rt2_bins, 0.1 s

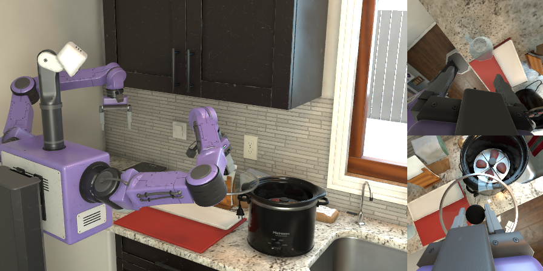R 487 -336 1226, 49 -9 -87, -20 -98 0, 42. L 481 201 1277, 0 0 -100, 77 -64 0, 94. Base. Camera -801 -1249 1780, 76 59 -27, 62 -79 1

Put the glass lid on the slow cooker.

0 136 120 127 128 128 125 167 128 128 128 128 128 128 0 128 128 128
